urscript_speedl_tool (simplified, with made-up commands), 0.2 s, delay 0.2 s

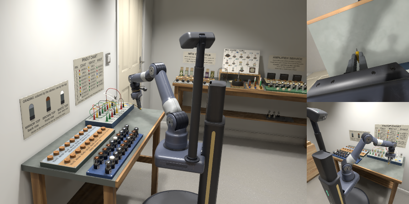R -86 697 2133, 21 98 -4, -24 1 -97, 10. Base. Camera 767, 1 29 96, 100 -3 0

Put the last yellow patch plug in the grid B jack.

speedl(in_tool([-0.092, -0.054, -0.041, 0.01, -0.71, 0.01]), a=5)
rq_move(255)
set_base([0.000, 0.000, 0.00])
